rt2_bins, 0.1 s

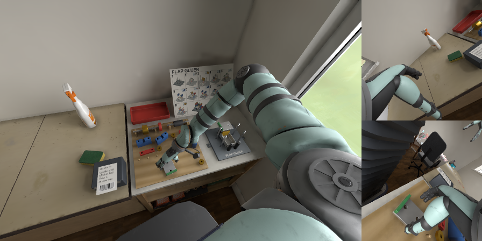R 363 -133 758, 0 0 -100, 2 100 0, 68, tips 13 -1 104, 18 79 105, 4 80 105. L 338 396 1030, -1 0 -100, -100 0 1, 81, tips 13 10 103, 18 -89 104, 3 -90 105. Base. Head -27 44. Camera 119 -37 1385, 56 -33 -76, -46 -89 5

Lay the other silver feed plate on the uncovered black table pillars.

0 128 128 121 128 128 128 40 128 128 128 128 128 128 128 128 128 128 128 128 128 128 128 0 128 128 128 128 128 128 128 128 128 128 128 128 128 128
